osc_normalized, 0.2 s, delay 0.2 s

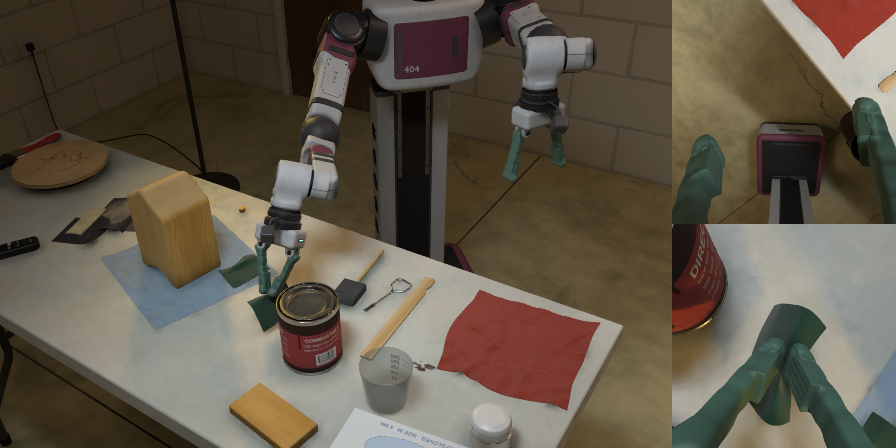R 631 -456 70, 38 -32 -87, -64 -77 0, 2. L 601 61 237, 9 0 -100, 30 -95 3, 100. Camera 1702 -458 908, -83 10 -55, 16 98 -6

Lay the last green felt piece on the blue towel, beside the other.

[0.000, 0.000, 0.000, 0.000, 0.000, 0.000, 0.90, 0.000, 0.000, 0.000, 0.000, 0.000, 0.000, -1.00]
